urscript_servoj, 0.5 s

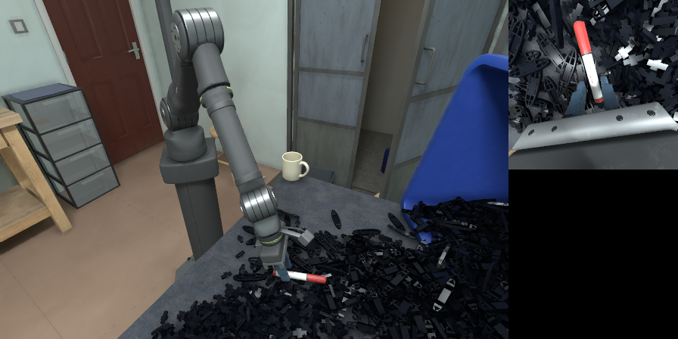R joints -20 54 86 23 31 -66, 566 249 750, 11 26 -96, 92 -38 0, 29. Camera 1006 122 1348, -84 12 -53, 17 98 -6
servoj([-0.3528, 0.9441, 1.5019, 0.4095, 0.5381, -1.1604])
rq_move(188)

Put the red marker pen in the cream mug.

rq_move(202)
